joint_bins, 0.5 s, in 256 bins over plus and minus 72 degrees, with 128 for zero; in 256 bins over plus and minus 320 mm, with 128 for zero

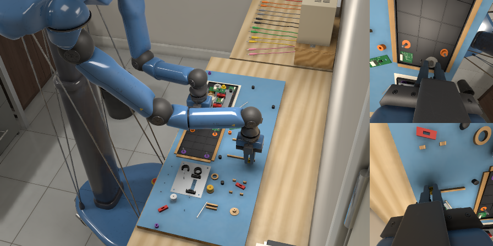R joints -14 33 58 0 -91 102, 614 -80 49, 0 1 -100, -100 -3 0, 10. L joints -25 -5 111 0 -106 -63, 375 79 51, 1 0 -100, -100 -4 -1, 18. Torso joints 720. Base. Camera 821 -1246 1400, -26 67 -70, 95 30 -7

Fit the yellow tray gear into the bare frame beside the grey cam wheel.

112 109 167 128 108 113 20 158 119 148 128 117 146 70 128 128 128 128
